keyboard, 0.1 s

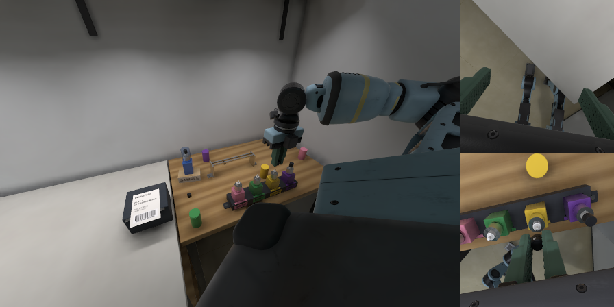R 160 317 415, 0 100 0, 92 0 40, 14. L -330 188 -35, 0 100 0, 54 0 84, 110. Head -57 34. Camera 460, 0 57 82, 100 0 0

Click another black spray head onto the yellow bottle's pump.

R> f2 w1 x14
